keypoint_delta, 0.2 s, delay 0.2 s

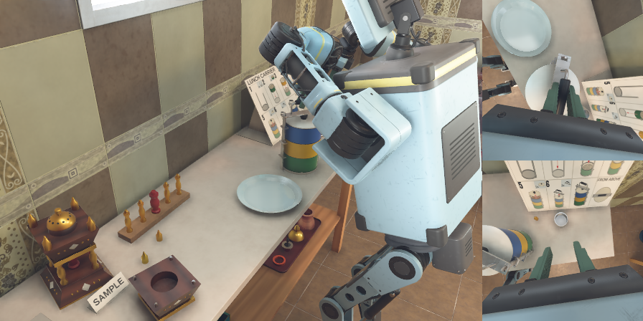R 359 551 1525, -23 93 27, 46 -14 88, 42. L 219 578 1350, -37 93 2, -37 -17 91, 17. Base. Camera 846, 0 52 85, 100 0 0

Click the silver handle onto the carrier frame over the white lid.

R500501501499499500499499500 L499520501509505483497499513 B500500500
